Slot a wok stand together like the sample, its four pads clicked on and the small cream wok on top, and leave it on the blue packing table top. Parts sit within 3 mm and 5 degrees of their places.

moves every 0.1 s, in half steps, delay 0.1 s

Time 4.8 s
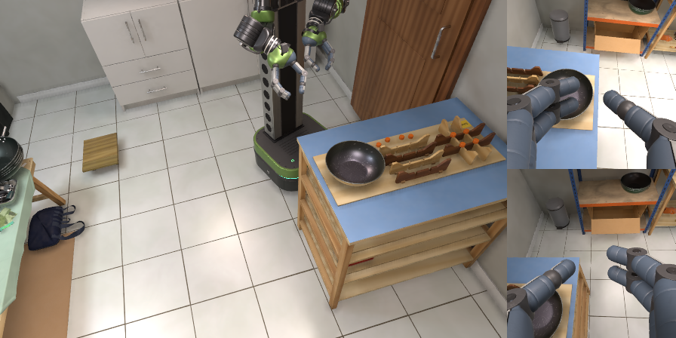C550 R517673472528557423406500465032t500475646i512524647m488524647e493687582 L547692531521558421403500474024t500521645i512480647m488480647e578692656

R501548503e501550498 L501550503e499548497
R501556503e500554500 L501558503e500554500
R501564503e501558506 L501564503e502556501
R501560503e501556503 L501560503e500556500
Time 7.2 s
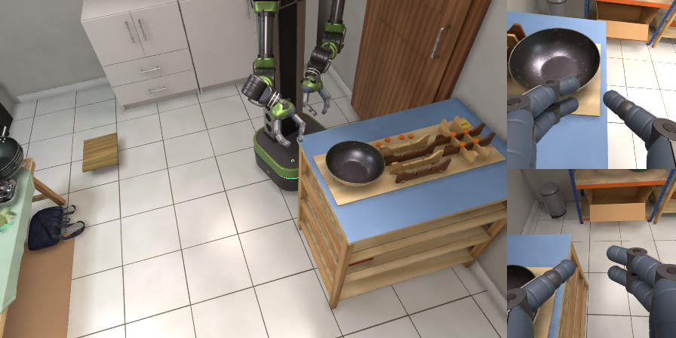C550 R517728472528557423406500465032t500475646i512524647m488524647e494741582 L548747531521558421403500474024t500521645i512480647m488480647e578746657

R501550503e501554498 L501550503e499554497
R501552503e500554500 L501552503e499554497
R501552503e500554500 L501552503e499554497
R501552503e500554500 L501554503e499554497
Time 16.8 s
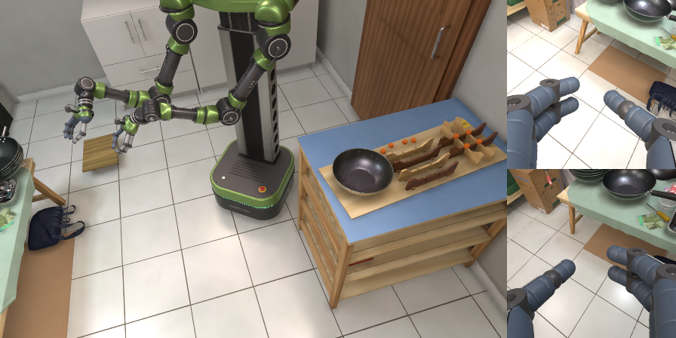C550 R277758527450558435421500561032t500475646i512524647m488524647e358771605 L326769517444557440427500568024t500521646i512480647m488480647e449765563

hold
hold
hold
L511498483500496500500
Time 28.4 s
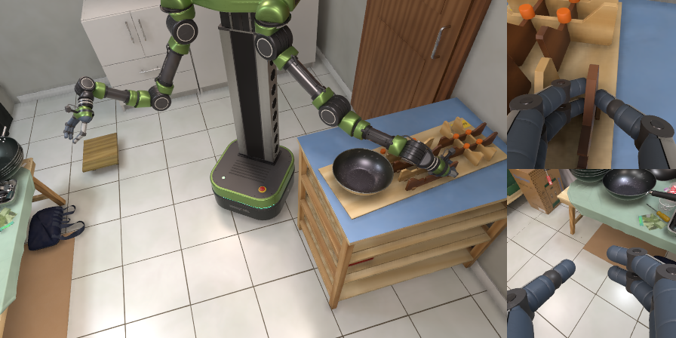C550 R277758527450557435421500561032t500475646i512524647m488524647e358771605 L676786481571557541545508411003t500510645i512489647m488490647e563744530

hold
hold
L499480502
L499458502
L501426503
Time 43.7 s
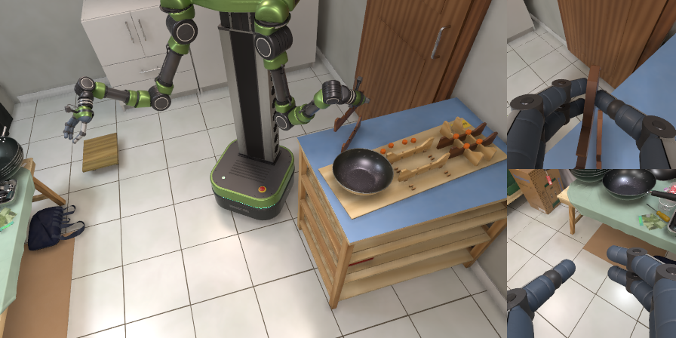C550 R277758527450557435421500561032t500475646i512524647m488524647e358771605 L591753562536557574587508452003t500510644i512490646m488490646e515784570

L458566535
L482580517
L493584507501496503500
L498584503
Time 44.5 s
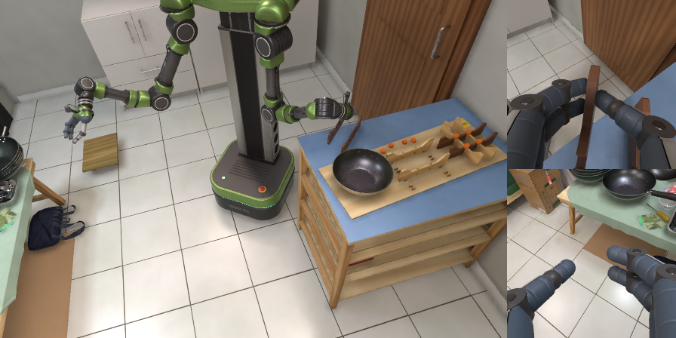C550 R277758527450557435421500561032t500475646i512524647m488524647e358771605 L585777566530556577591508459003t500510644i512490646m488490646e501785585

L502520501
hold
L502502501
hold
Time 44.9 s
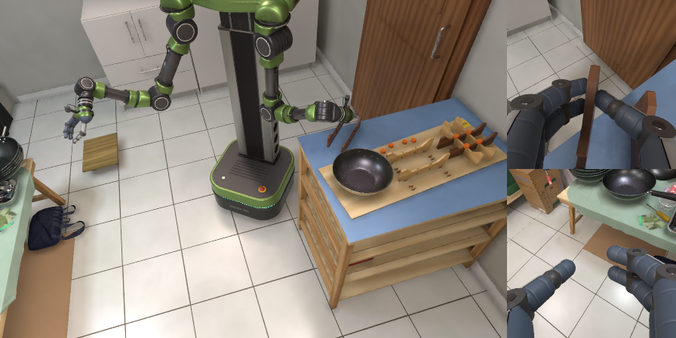C550 R277758527450557435421500561032t500475646i512524647m488524647e358771605 L585780566530557577591508459003t500510644i512490646m488490646e500785586

L502500501498500499500
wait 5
L502500501
hold
hold
L502514501499500502500
L503528502496500502500
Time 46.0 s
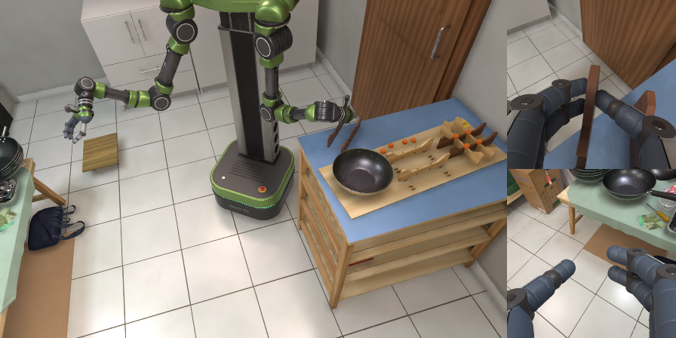C550 R277758527450557435421500561032t500475646i512524647m488524647e358771605 L585780566530557577591508459003t500510644i512490646m488490646e499785586

L503540502
L503542502494500501500
L502536501
L502528501t500483493i500516493m500515493
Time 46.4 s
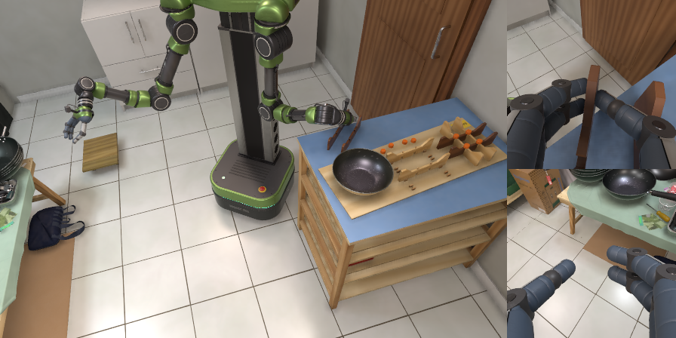C550 R277758527450557435421500561032t500475646i512524647m488524647e358771605 L586787566529559575591508459003t500510644i512490646m488490646e497785588

L502516501t500494498i500506498m500505498
Lt500501500i500499500m500499500
Lt500502499i500498500m500498500
Lt500503500i500497500m500497500
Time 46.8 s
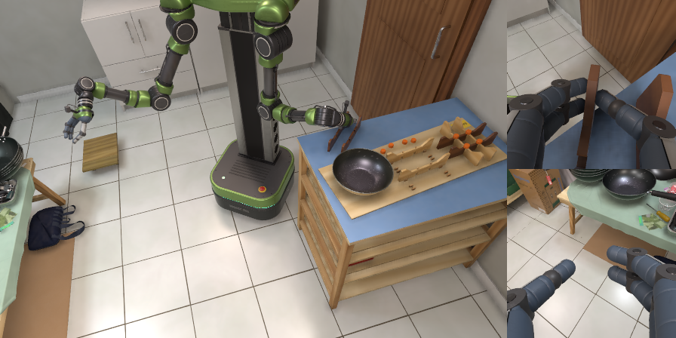C550 R277758527450557435421500561032t500475646i512524647m488524647e358771605 L586789566529559575591507459007t500512645i512488647m488488646e497785589

Lt500504500i500496500m500496500
Lt500508501i500492500m500493500
hold
hold
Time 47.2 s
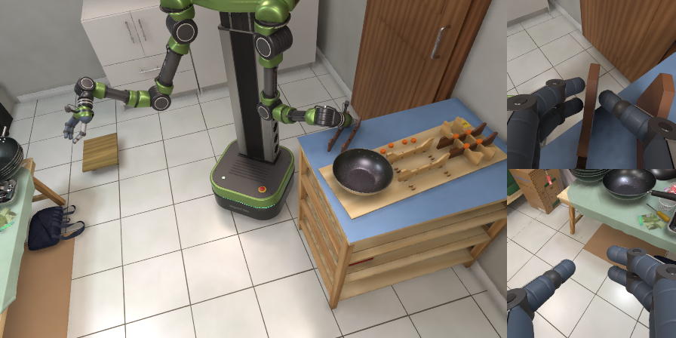C550 R277758527450557435421500561032t500475646i512524647m488524647e358771605 L586789566529559575591507459020t500519645i512482647m488483646e497785589

hold
Lm500499500
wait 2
R502494501 L502496501
R502482501e500484500 L502486501e501484498
R502464501e500466500 L502468501e500466500
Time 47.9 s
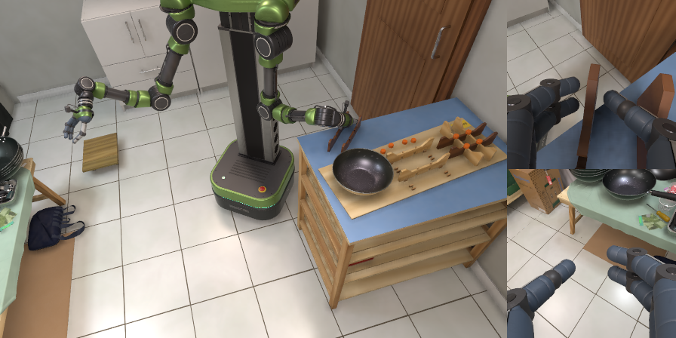C550 R277758527450557435421500561032t500475646i512524647m488524647e358771604 L586788566529559575591507459024t500521645i512480647m488481646e497785589

R502446501e498450499 L502450501e501450498
R502434501e497442498 L502436501e504446498
R502434501e497442498 L502434501e505446496
R502438501e498444499 L502440501e502446497
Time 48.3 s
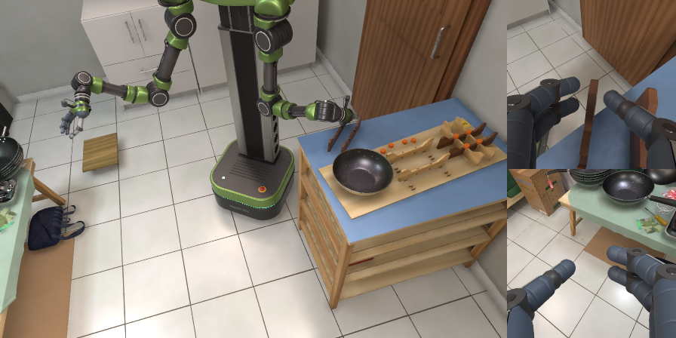C550 R277748527450557435421500561032t500475646i512524647m488524647e357762604 L586779566529559575591507459024t500521645i512480647m488481646e497776588

R502444501e500446500 L502446501e501446498
R503444502e500446500 L502446501e500446500
R502444504e500446500 L502446501e500446500
R502450504e502448501 L501452503e499446502
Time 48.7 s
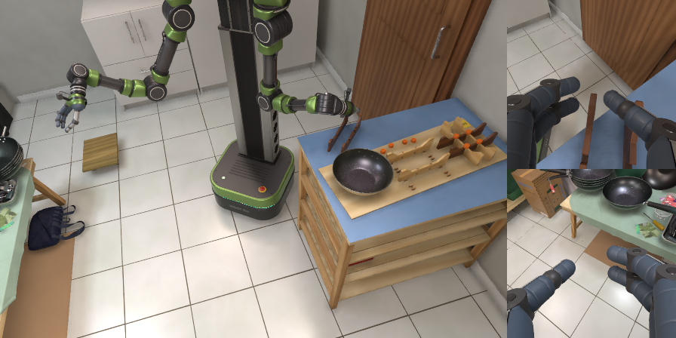C550 R277739527450557435421500561032t500475646i512524647m488524647e357753604 L586770566529559575591507459024t500521645i512480647m488481646e497767588

R502464501e505454503 L502466501e498450503
hold
hold
hold
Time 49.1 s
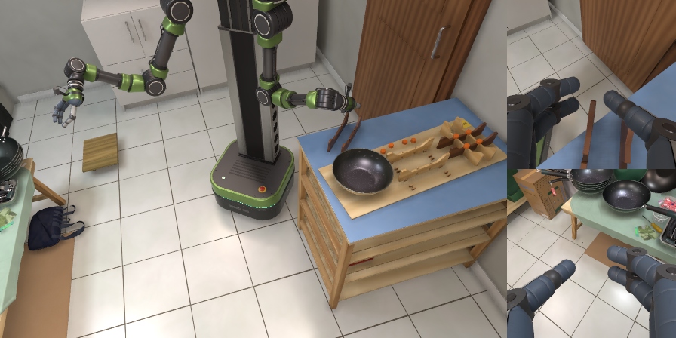C550 R277735527450558435421500561032t500475646i512524647m488524647e358747605 L586765566529559575591507459024t500521645i512480647m488481646e497761589

hold
L501500484498502503500
L502500463495508504500
L501502432492514509500
L499504406490520512500
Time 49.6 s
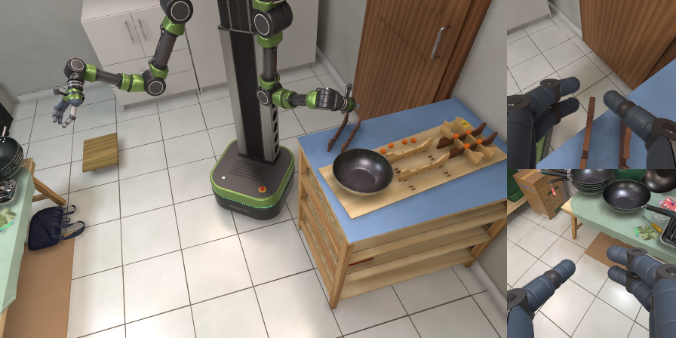C550 R277735527450557435421500561032t500475646i512524647m488524647e358747605 L586765562530561574590508457024t500521645i512480647m488481646e499761587

L496506385487524516500
L492506373486526517500
L489504366486526517500
L484502366486528517500
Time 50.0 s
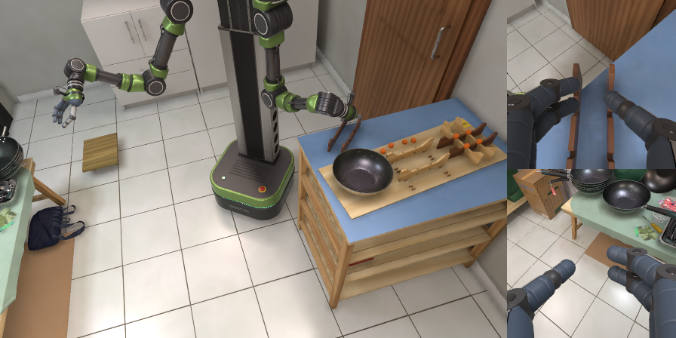C550 R277735527450557435421500561032t500475646i512524647m488524647e358747605 L585767543534568565582512445024t500521645i512480647m488481646e506762579

L482502367488528518500
L476502368488528518500
R501498503 L473500368490528520500
L469500368490528520500
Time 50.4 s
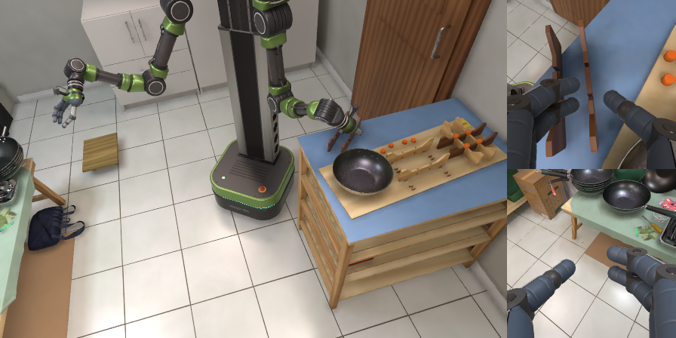C550 R277734527450557435421500561032t500475646i512524647m488524647e358747605 L582767521536575555571516431024t500521645i512480647m488481646e512761568

L466500368490528520500
L463500369490528520500
L459498371490528520500
L458496373490528520500
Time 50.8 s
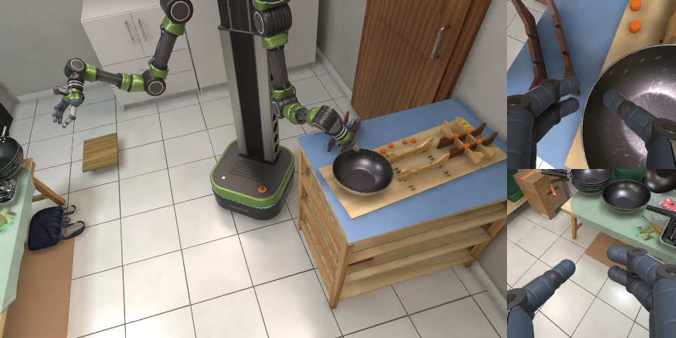C550 R277734527450557435421500561032t500475646i512524647m488524647e358747605 L576768498536582546557519420024t500521645i512480647m488481646e515758556

L456496374490526520500
L454496372491526521500
L451496373491526521500
L450496375491526521500
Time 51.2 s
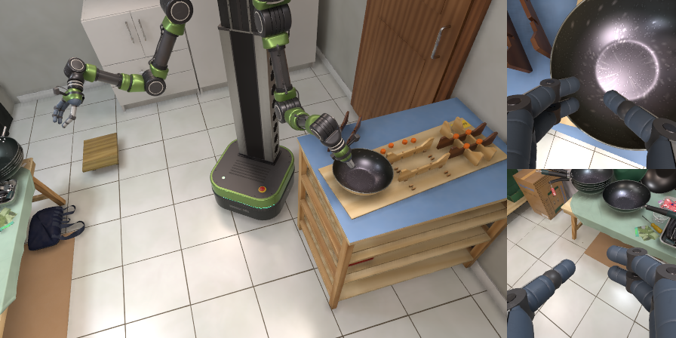C550 R277734527450557435421500561032t500475646i512524647m488524647e358747605 L568767477533587537542521412024t500521645i512480647m488481646e517753543

L449496376491526521500
L447496375491526521500
L445494376490524522500
L443496378490524522500
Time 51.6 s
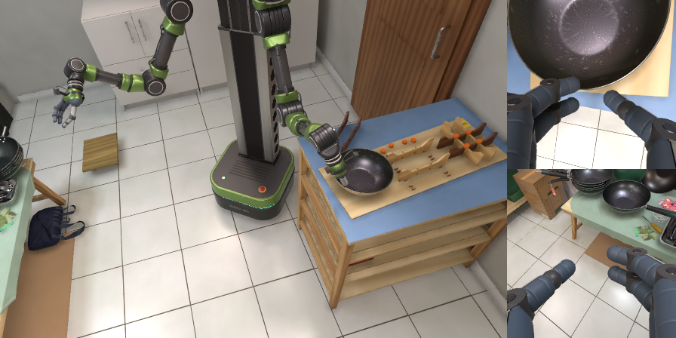C550 R277734527450557435421500561032t500475646i512524647m488524647e358747605 L560767455527592529526522406024t500521645i512480647m488481646e518746531

L442496379489522524500
L442498379489522524500
L440498380490522527500
L439498382490520527500
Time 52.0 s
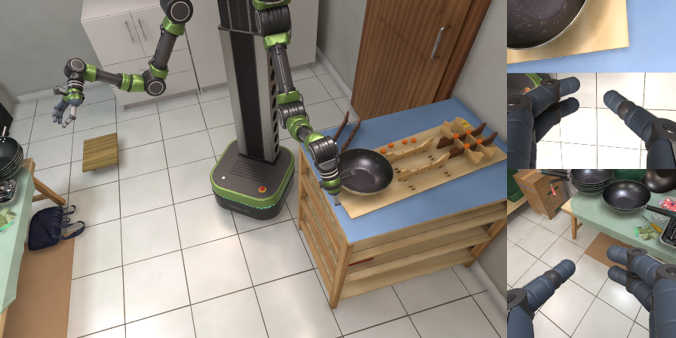C550 R277734527450557435421500561032t500475646i512524647m488524647e358747605 L550767435518596521511520403024t500521645i512480647m488481646e519736518

L440500390490518527500
L443502401489516524500
L455502423491512521500
L468502446493508515500
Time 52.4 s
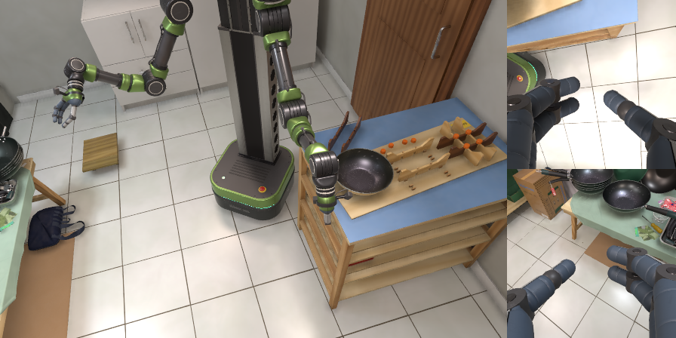C550 R277734527450557435421500561032t500475646i512524647m488524647e358747605 L539768416506599516499516401024t500521645i512480647m488481646e520724508

L484500470495504508500
L492500487
hold
hold
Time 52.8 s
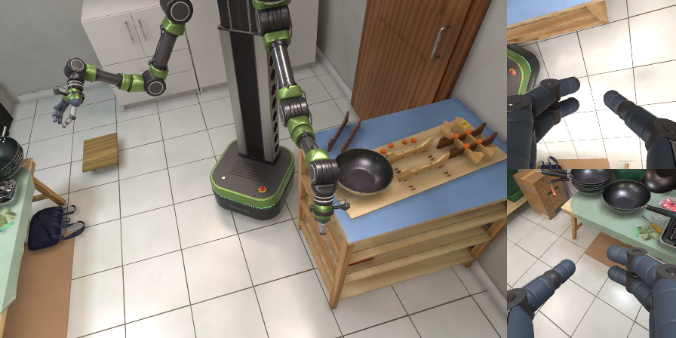C550 R277734527450557435421500561032t500475646i512524647m488524647e358747605 L536768411501599514495514401024t500521645i512480647m488481646e520721505

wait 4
L501496503
hold
hold
hold
B499500501
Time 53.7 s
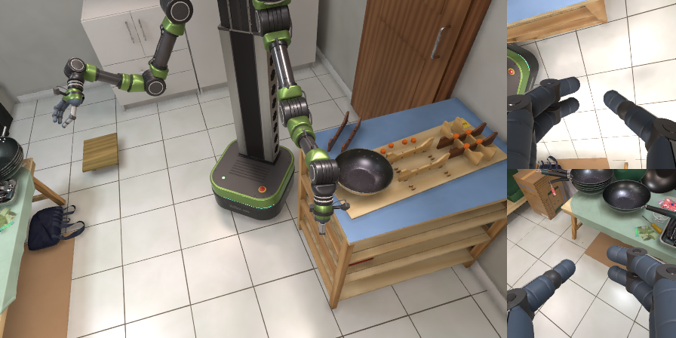C550 R277734527450557435421500561032t500475646i512524647m488524647e358747605 L536768411501599513495513401024t500521645i512480647m488481646e520721505

B495504509
B487511523
B478520539
B469526552
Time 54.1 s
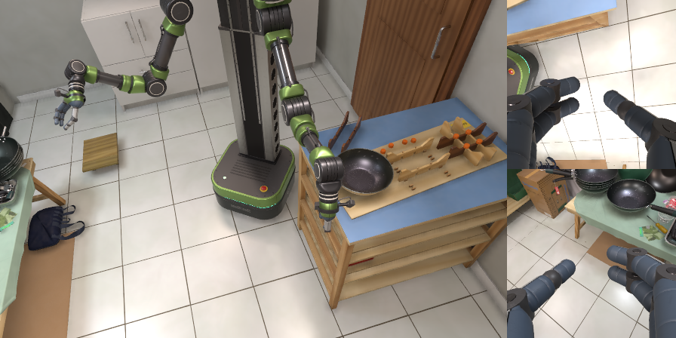C550 R284736520453558433418501558032t500475646i512524647m488524647e365748601 L548767416501599513500513401024t500521645i512480647m488481646e533722512

B463531562
B459533569
L498496503499500502500 B459533570
B461531567
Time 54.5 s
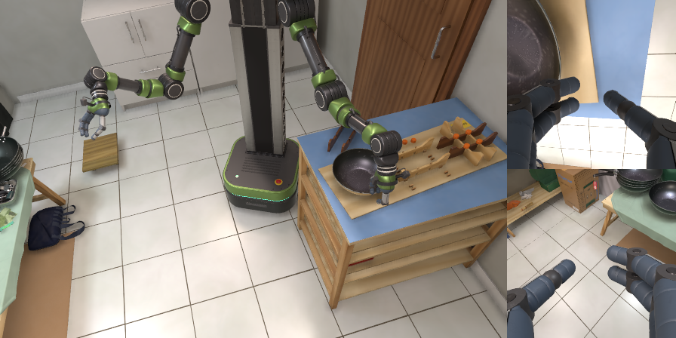C550 R327734499466557425409500541032t500475646i512524647m488524647e390748593 L606768447498599513519513403024t500521645i512480647m488481646e572722539

L494496501 B465528560
B471523550
B480517536
B490509520
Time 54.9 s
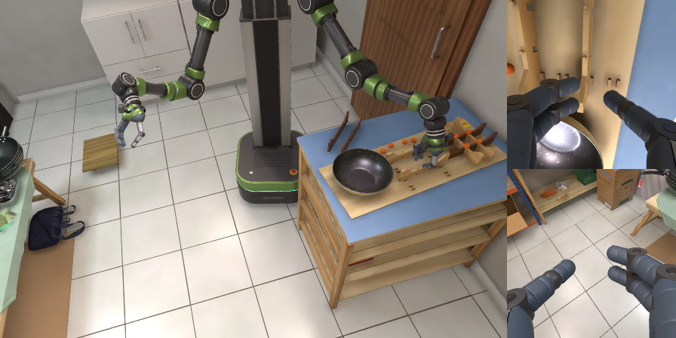C550 R365734487479557421403500526032t500475646i512524647m488524647e409747590 L649768482495599512534513407024t500521645i512480647m488481646e598721564

hold
hold
hold
hold
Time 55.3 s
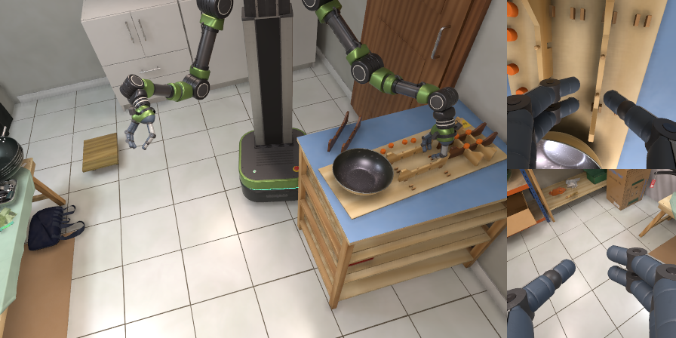C550 R369735485481558421403500524032t500475646i512524647m488524647e410747590 L652768486495599512536513408024t500521645i512480647m488481646e599721566

hold
hold
hold
hold
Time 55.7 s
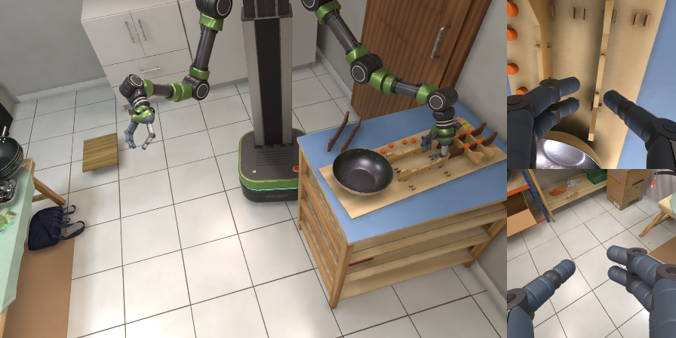C550 R369734486481557420403500523032t500475646i512524647m488524647e411747590 L653768487495599512536513408024t500521645i512480647m488481646e599721566

hold
hold
hold
hold
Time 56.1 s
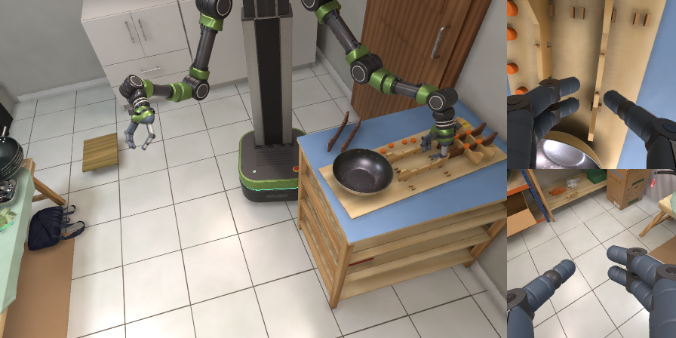C550 R369734485481557420403500523032t500475646i512524647m488524647e411747590 L653768486495599512536513408024t500521645i512480647m488481646e599721566

hold
L497518501
L497538498
L497564498500502500500
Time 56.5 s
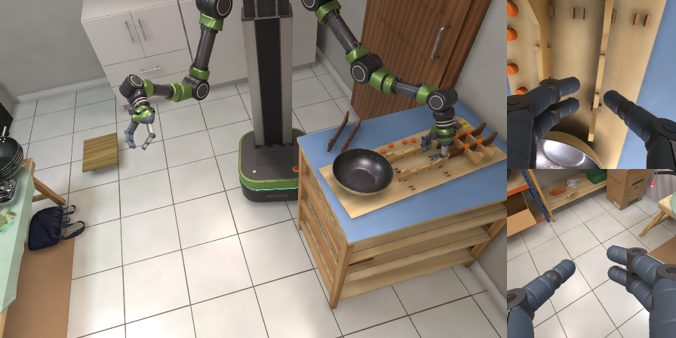C550 R369734486481557420403500523032t500475646i512524647m488524647e411747590 L653769486495599512536513408024t500521645i512480647m488481646e599722566

L497578498
L496584500
L496578500
L497566501
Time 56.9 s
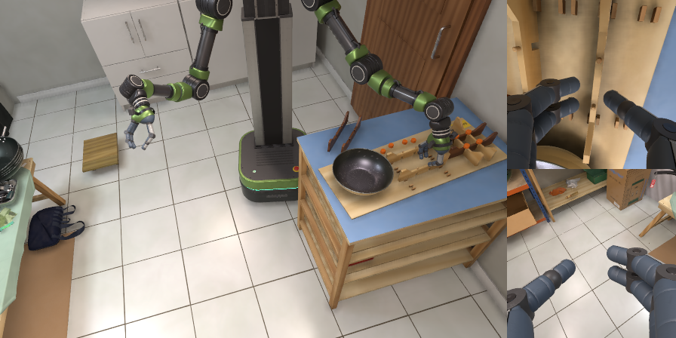C550 R369734486481557420403500523032t500475646i512524647m488524647e411747590 L652782486495599512536513408024t500521645i512480647m488481646e599721566

L497550501
L499530502
L499514502
hold
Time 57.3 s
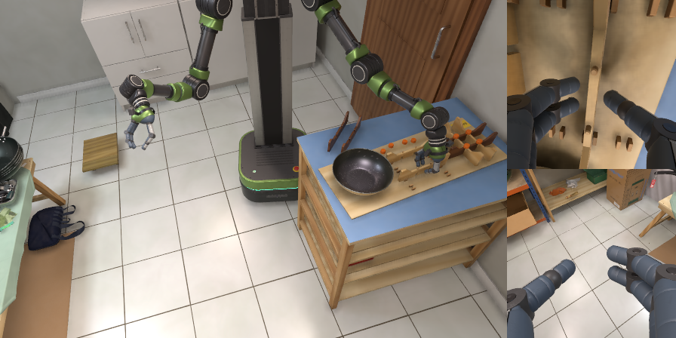C550 R369734486481557420403500523032t500475646i512524647m488524647e411747590 L652790485495599512536513407024t500521645i512480647m488481646e599720565

Lt500496500i500504500m500503500
Lt500495500i500505500m500504500
Lt500495500i500505500
Lt500495500i500505500m500504500
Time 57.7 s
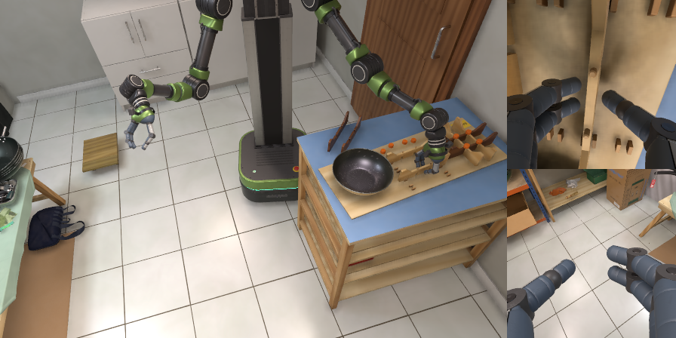C550 R369734486481557420403500523032t500475646i512524647m488524647e411747590 L652791485495599512536513407017t500517645i512483647m488483646e599720565

Lt500495500i500505500m500504500
Lt500495500i500505500m500504500
Lt500495500i500505500m500504500
Lt500501500i500505500m500504500
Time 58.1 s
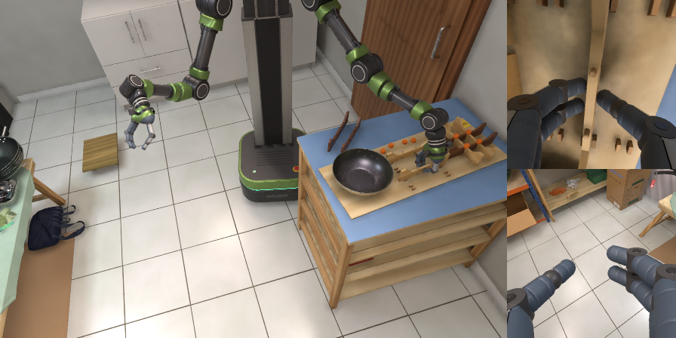C550 R369734486481557420403500523032t500475646i512524647m488524647e411747590 L652790485495599512536513407008t500513646i512488647m488487646e599720565

Li500501499m500504500
Lt500494498i500505498m500503499
Lt500482492i500511495m500508496
Lt500474486i500518491m500515492
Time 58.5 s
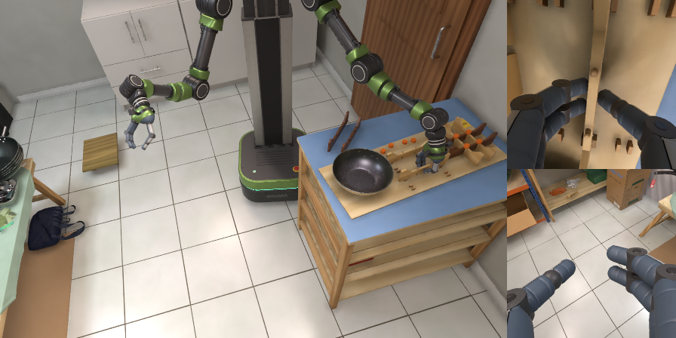C550 R369734486481557420403500523032t500475646i512524647m488524647e411747590 L652790485495599512536513407006t500513646i512490647m488490646e599720565

Lt500474485i500520490m500518491
Li500521490
Lt500476487
hold
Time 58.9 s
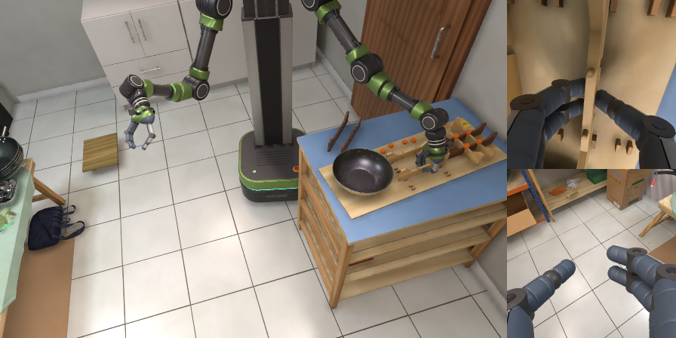C550 R369734486481557420403500523032t500475646i512524647m488524647e411747590 L652791485495599512536513407003t500510644i512490647m488490646e599720565

hold
L498480503
L498458503
L498424503
L497400505500502500500
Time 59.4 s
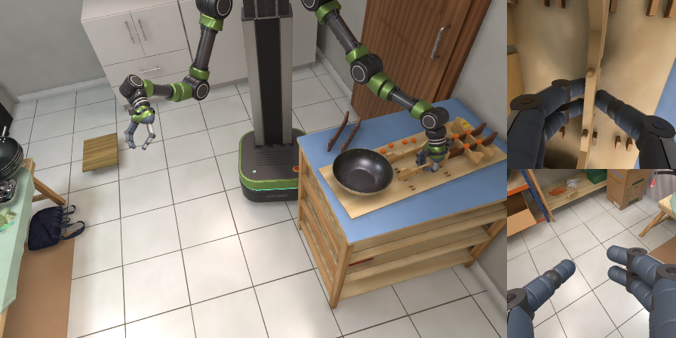C550 R369734485481557420403500523032t500475646i512524647m488524647e411747590 L652787485495599512536513407003t500510644i512490647m488490646e599722566

L479388517500508500500
L455394533500516500500
L425424554500526500500
L403456568502534501500
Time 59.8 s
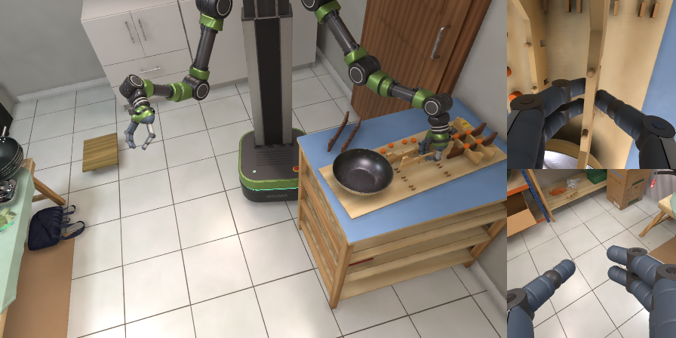C550 R369734486481557420403500523032t500475646i512524647m488524647e411747590 L648770488496599512531512406003t500510644i512490647m488490646e595728570

L390482579502538501500
L385494583502540501500
L382500583502540501500
L382500583502542501500
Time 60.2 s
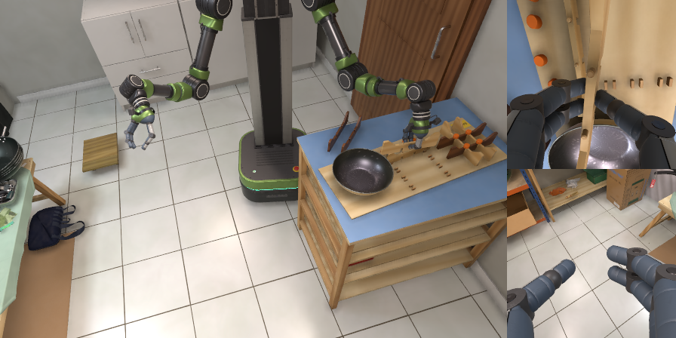C550 R369734486481557420403500523032t500475646i512524647m488524647e411747590 L631766500499599512510512401003t500510644i512490646m488490646e585742580

L383500581502542501500
L383500581502542501500
L383500581502542501500
L382502583502542501500
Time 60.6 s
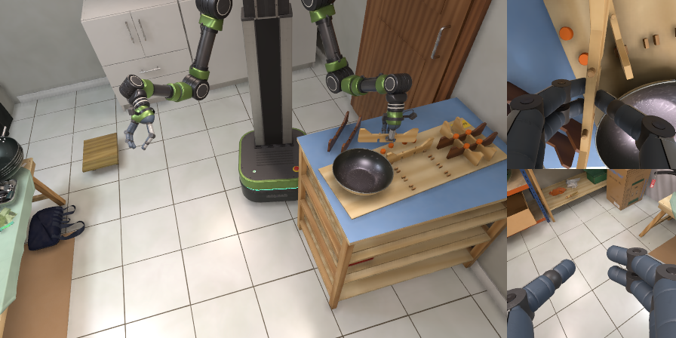C550 R369734486481557420403500523032t500475646i512524647m488524647e411747590 L612766513503599512487513402003t500510644i512490646m488490646e574752591

L384502584502542501500t500477488m500519491
L385502583502540501500
L387506579502540501500
L393518576501538503500
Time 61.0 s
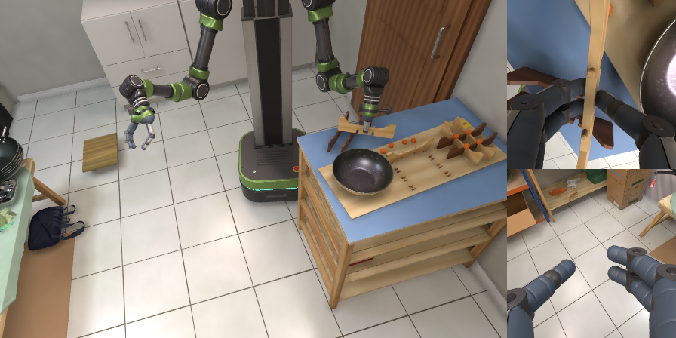C550 R369734486481557420403500523032t500475646i512524647m488524647e411747590 L593766527506599512465513407003t500510645i512490646m488490646e565758604

L412540562501532503500
L437560545501522503500
L464564527502512501500
L484556514502506501500
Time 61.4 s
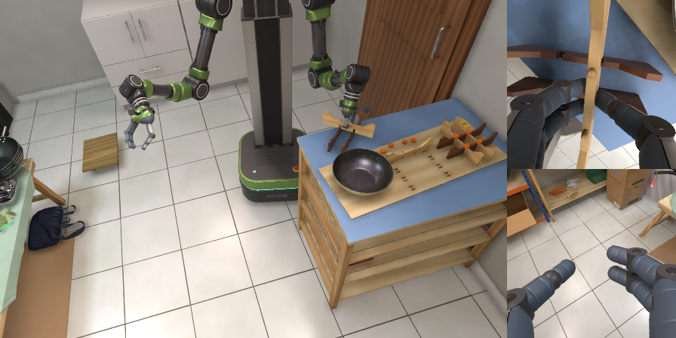C550 R369734486481557420403500523032t500475646i512524647m488524647e411747590 L579773536507599511449513415003t500510645i512490646m488490646e558761616

L496536507
hold
hold
hold
